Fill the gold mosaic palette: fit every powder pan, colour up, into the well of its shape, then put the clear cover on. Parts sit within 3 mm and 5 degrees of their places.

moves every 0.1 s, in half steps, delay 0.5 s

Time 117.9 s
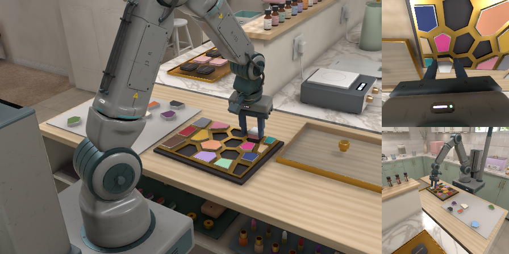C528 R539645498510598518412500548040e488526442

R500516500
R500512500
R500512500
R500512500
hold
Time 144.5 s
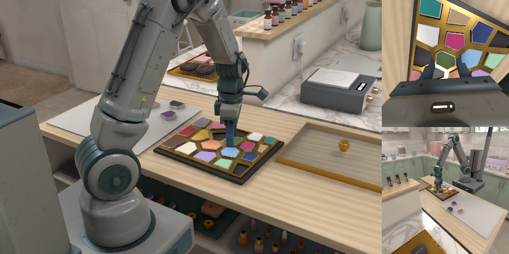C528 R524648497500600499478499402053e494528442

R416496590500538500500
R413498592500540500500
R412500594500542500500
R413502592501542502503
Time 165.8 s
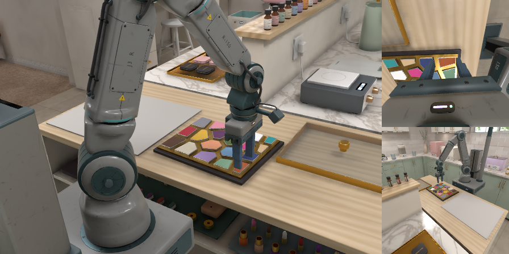C528 R530643462500600500441500419053e479520427

R610500527500552500500
R609500526502550499500
R606500525500550497497
R604502524500548497500
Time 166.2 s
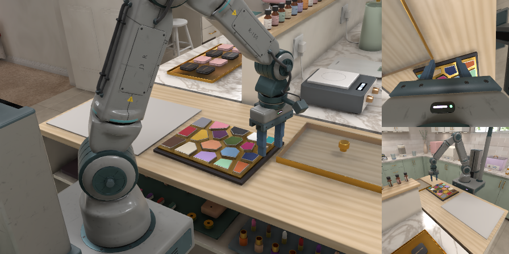C528 R549639467500600500420500440053e490524430

R592504522502542499500
R575504517500536500500
R554502514500526500500
R533502511502516499500
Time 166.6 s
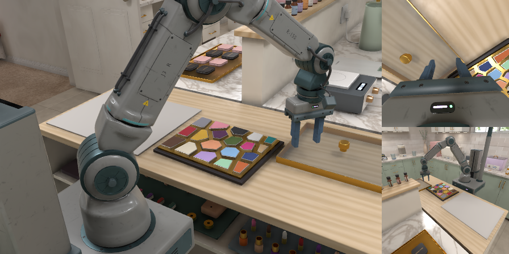C528 R576639473499600500402499480053e510537439

R518502503500508497500
hold
hold
hold
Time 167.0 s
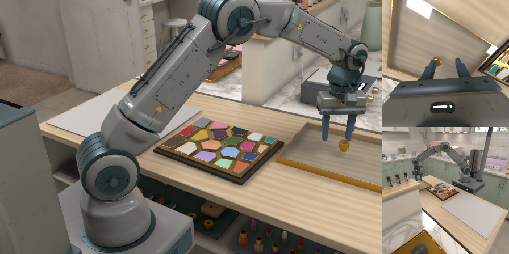C528 R593639477499600499400499508050e519547444

hold
R500512500
R500524500501500502500
R500532500
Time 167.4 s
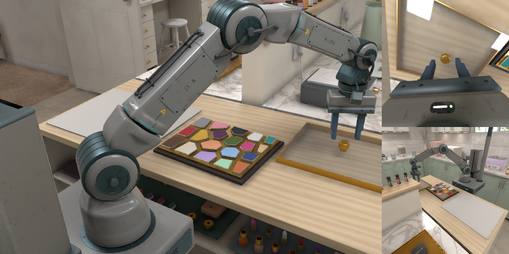C528 R598640478500600499401500516050e522551445

R500532500
R500524500
R500514500500500500460
R499504498500500500460
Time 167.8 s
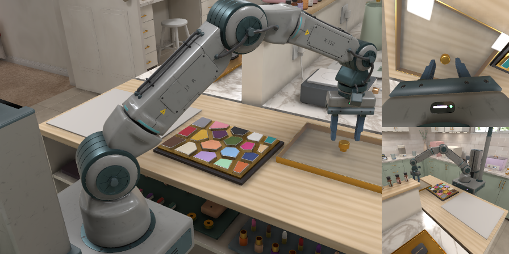C528 R598641478500600499401500516050e522551445

R499500498500500500460
R500498500500500500490
R500494500500500500490
R500472500500500500490
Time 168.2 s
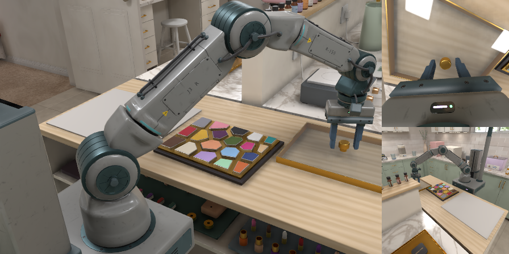C528 R598647478500600500401500516050e524553446

R497448500
R484448503
R464464507
R436478515500502500500
R413486519
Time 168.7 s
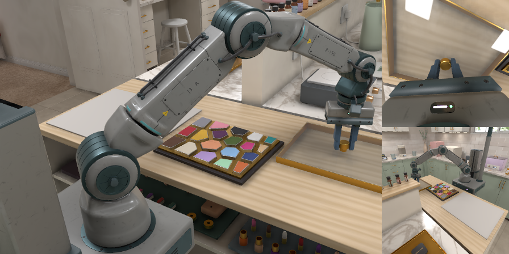C528 R598648478500600500401500516027e524553446

R398492522
R393494523498500501500
R390496522498502501500
R389496524
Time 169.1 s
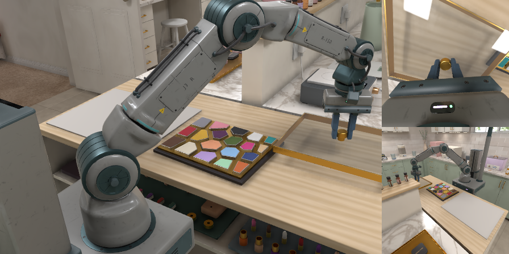C528 R594639479500600500401500516027e519548445

R389496524
R389496524
R389498524500502500500
R390498522
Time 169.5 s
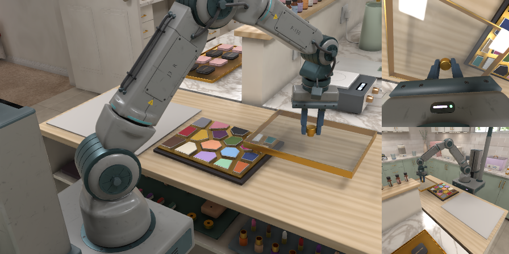C528 R573637483500600500401500517027e506536445

R393498520
R401500519500500503500
R415504517
R434506515
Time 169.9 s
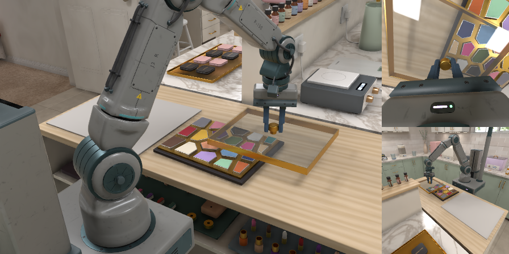C528 R549637489500600499402500518027e492528444

R455504509500502500500
R474502504
R488500502
hold
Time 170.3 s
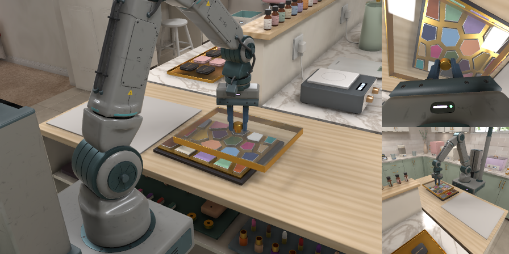C528 R526637494500600500402500520027e480523443

hold
hold
R500506500
R500514500
